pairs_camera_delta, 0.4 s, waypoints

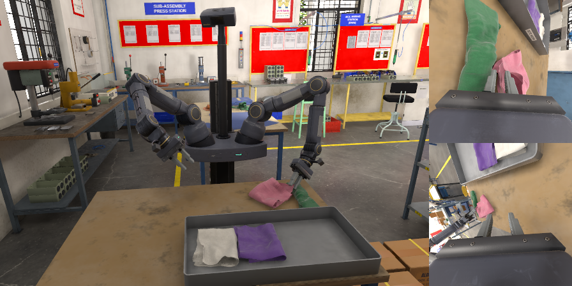R -111 87 1139, 69 69 22, -73 65 23, 35. L 373 201 1318, -54 77 -34, -70 -64 -33, 18. Base. Camera 665, -3 -95 -32

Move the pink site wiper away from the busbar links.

R: position x=+0 y=+0 z=+0 | L: position x=+0 y=+1 z=+1 rotation rx=-0.4 ry=+0.0 rz=+0.1 grip=-10
